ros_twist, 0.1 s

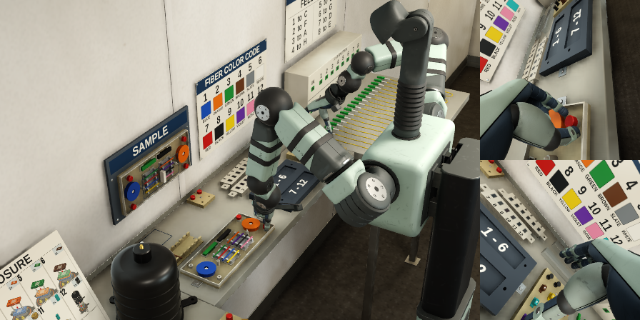R 429 -291 178, 0 1 -100, 100 0 0, 81, tips 13 -10 103, 18 89 104, 3 90 105, -11 90 102. L 412 59 32, 3 -4 -100, -64 77 -5, 11, tips 13 -22 104, 13 -54 106, 5 -38 54, -9 -35 48. Base. Camera -364 1410 1194, 46 -72 -52, -85 -52 -2

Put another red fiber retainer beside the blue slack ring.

right_twist: {linear: {x: 0.000, y: 0.000, z: 0.000}, angular: {x: 0.00, y: 0.00, z: 0.00}}
right_gripper: {position: 0.081}
right_thumb: {thumb_x: 0.000, thumb_y: 0.000, thumb_z: 0.000}
right_index: {index_x: 0.000, index_y: 0.000, index_z: 0.000}
right_middle: {middle_x: 0.000, middle_y: 0.000, middle_z: 0.000}
right_ring: {ring_x: 0.000, ring_y: 0.000, ring_z: 0.000}
left_twist: {linear: {x: 0.000, y: 0.000, z: 0.000}, angular: {x: 0.00, y: 0.00, z: 0.00}}
left_gripper: {position: 0.014}
left_thumb: {thumb_x: 0.005, thumb_y: -0.020, thumb_z: 0.000}
left_index: {index_x: 0.009, index_y: 0.009, index_z: 0.000}
left_middle: {middle_x: 0.000, middle_y: -0.010, middle_z: 0.022}
left_ring: {ring_x: 0.000, ring_y: 0.002, ring_z: 0.012}
cmd_vel: {linear: {x: 0.000, y: 0.000}, angular: {z: 0.00}}
